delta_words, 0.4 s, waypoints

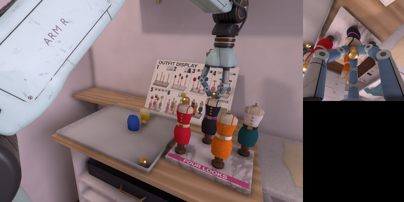R 221 174 546, -1 100 -1, 92 1 -39, 18, tips 0 -18 146, 15 8 146, -14 9 146. Base. Camera 385, 1 36 93, 100 -3 0

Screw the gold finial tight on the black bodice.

R right 2 away 1 cw 8 close 15t500521489i473489483m522484484 B500500500
